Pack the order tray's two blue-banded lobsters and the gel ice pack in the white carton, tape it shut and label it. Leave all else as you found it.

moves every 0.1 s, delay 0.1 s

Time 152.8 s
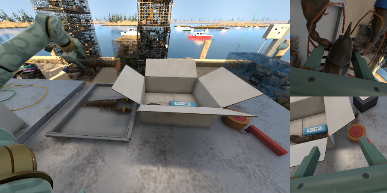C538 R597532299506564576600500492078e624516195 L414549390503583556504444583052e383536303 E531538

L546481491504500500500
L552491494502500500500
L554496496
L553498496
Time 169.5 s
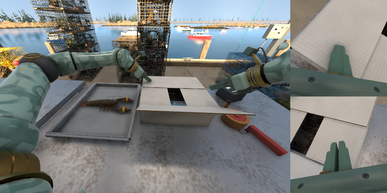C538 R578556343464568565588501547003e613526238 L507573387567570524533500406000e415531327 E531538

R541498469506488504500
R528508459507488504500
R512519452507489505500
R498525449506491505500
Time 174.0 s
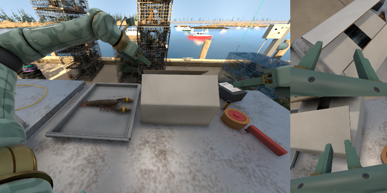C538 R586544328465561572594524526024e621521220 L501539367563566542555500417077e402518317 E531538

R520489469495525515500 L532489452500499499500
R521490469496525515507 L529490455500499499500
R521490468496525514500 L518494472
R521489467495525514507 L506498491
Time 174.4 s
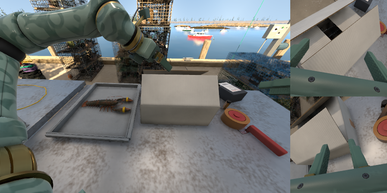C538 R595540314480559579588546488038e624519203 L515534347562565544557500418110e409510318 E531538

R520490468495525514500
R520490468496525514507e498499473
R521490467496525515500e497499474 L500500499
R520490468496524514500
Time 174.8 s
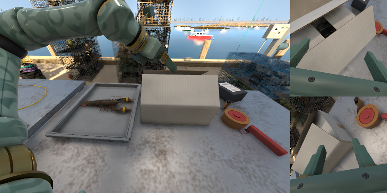C538 R604535300497561579566561456052e624519189 L516534345563565544557500418110e410509318 E531538

R512494480497515508500
hold
R500500500
R500500500499500500500
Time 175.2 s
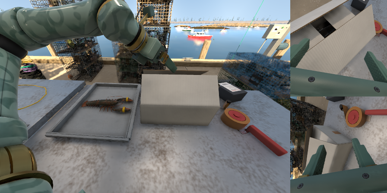C538 R609533291507564577545567441052e624520183 L516534345563565544557500418110e410509318 E531538

hold
R499499500
B500500506
B500500517
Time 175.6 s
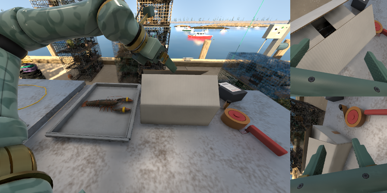C538 R609533291507564576545566440052e624519183 L516534345563565544557500418110e410509318 E531538

B500500530
B501500541
B501499550
B501499559
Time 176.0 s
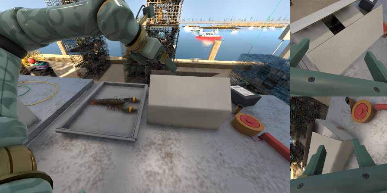C538 R609533291507564576545566440052e624519184 L516534345563565544557500418110e410509318 E531538

B501500567
B501500572
B501500575
B501499576
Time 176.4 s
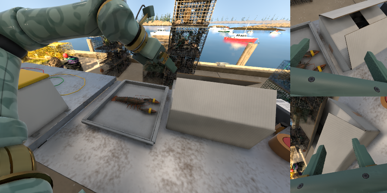C538 R609533291507564576545566440052e624519183 L516534345563565544557500418110e410509318 E531538

B501499576
B501500574
B501500570
B501500563
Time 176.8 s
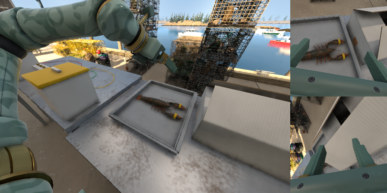C538 R609533291507564576545566440052e624519184 L516534345563565544557500418110e410509318 E531538

B501499554
B500499546
B500500535
B501500524
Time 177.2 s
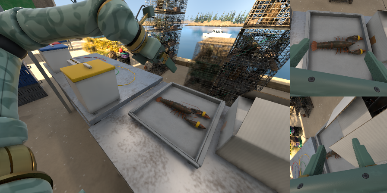C538 R609533291507565576545566440052e624519183 L516534345563565544557500418110e410509318 E531538

B501500511
hold
hold
hold
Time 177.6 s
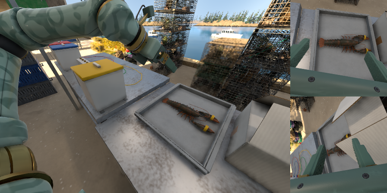C538 R609533291507565576545566440052e624519183 L516534345563565544557500418110e410509318 E531538

hold
hold
hold
E497500
E481500
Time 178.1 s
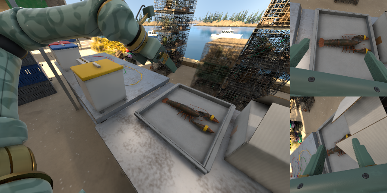C538 R609533291507564576545566440052e624519184 L516534345563565544557500418110e410509318 E530538

E455500
E423500
E393500
E368500
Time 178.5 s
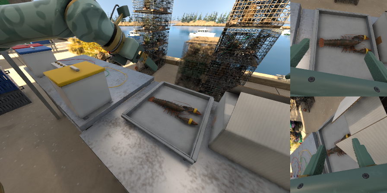C538 R594533313490564576557566451052e631519211 L492534345552565556573500432110e394509297 E518538

E352500
E345500
E348500
E361500
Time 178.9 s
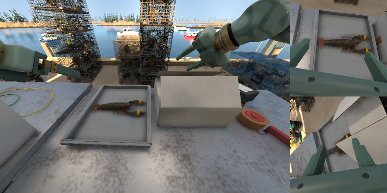C538 R538533350452564560574566488052e622519282 L433534324515565575598500480110e375509232 E487538

E384500
E414500
E448500
hold
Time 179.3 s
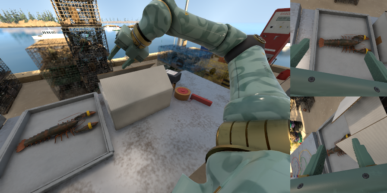C538 R467533351427564524569566530052e575519340 L393534272472565571593500537110e395509163 E454538

hold
hold
hold
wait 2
R523509508491510501500e517519499 L514502522500506500500
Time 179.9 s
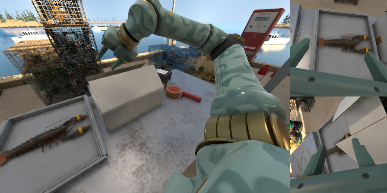C538 R460533349426564520567566534052e568519344 L391534266468565569591500542110e399509157 E451538

R545520516483521502500e535532494 L527504544501511500500
R555525521480525502500 L534505553501513500500
R555524519479524502500 L534504551501514500500
R554523517479525502500 L532504550501514500500
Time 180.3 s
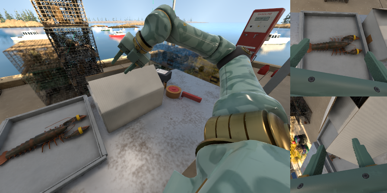C538 R475540354430567524570572503052e580530341 L400536281477564573595500530110e397506170 E451538

R554524518480525502500 L532504552501514500500e502499550
R554524520480526503500 L533504552502514500500e505500548
R554524519481526503500 L533504550502513500500
R555524518481527503500 L533504551501513500500
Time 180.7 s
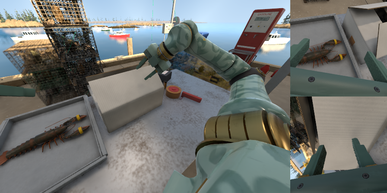C538 R498550363436572527559569457052e594545333 L414538304493564577600499509110e397506192 E451538

R554524518481527503500 L532504551501514501500
R554524519482527504500 L532505551502514500500
R554524519483527504500 L532504550502513500500
R554524519483528504500 L533504550502513500500
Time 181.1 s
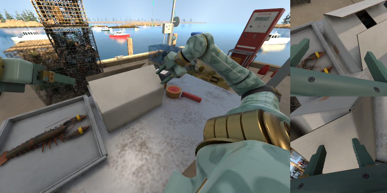C538 R521561371443576530530554421052e604556321 L427540326509563577599500489110e403511215 E451538

R554524518483528504500 L533504550502514500500
R554523518484528504500e508509482 L531505549502514500500
R554523518485528504500e506510484 L529504546501512500500
R554524518485528504500e504508488 L519502528501507500500
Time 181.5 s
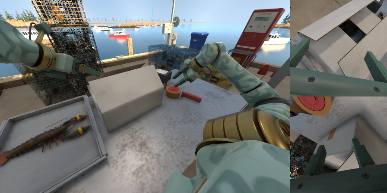C538 R545572379451581532490531406052e610561311 L441543348525562574595500468110e416520237 E451538

R554524518485529505500 L507500510
R552522517486529505500 L499499500
R549521516487527504500
R531513510492517502500
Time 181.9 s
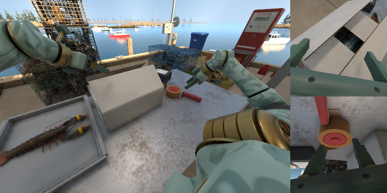C538 R569582387458585532449507415052e612563306 L446543356530562573593500462110e425523245 E451538

R511504504
hold
hold
hold
